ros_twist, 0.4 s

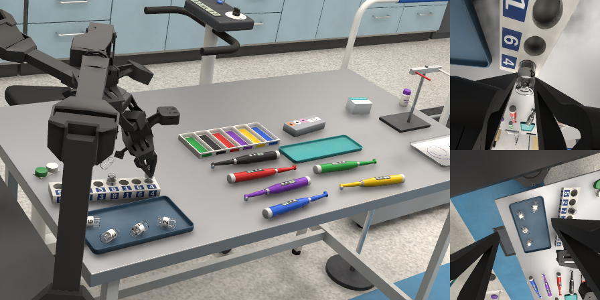R 266 -110 257, 0 -2 -100, 0 100 -2, 66. L 490 14 55, 43 -9 -90, 21 98 0, 21. Camera -308 -1222 930, 56 68 -47, 82 -55 17

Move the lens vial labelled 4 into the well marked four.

right_twist: {linear: {x: 0.000, y: 0.000, z: 0.000}, angular: {x: 0.00, y: 0.00, z: 0.00}}
right_gripper: {position: 0.066}
left_twist: {linear: {x: 0.000, y: 0.000, z: -0.038}, angular: {x: 0.00, y: 0.00, z: 0.00}}
left_gripper: {position: 0.017}
